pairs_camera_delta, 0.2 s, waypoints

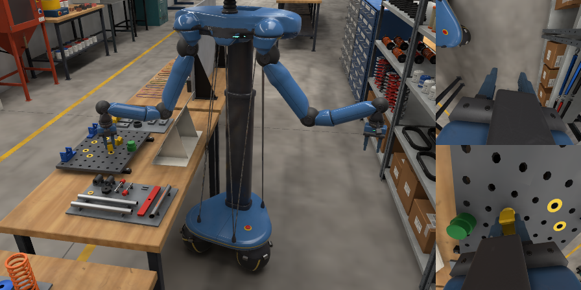R -581 6 1989, 2 88 48, -96 14 -23, 28. L 740 16 1779, 3 88 48, 91 18 -38, 47. Base. Camera 1028, -2 -88 -48

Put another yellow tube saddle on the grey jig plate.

R: position x=+0 y=+0 z=+0 grip=-11 | L: position x=+0 y=+0 z=+0 | base forward=+0 left=+0 turn_left=+0.0
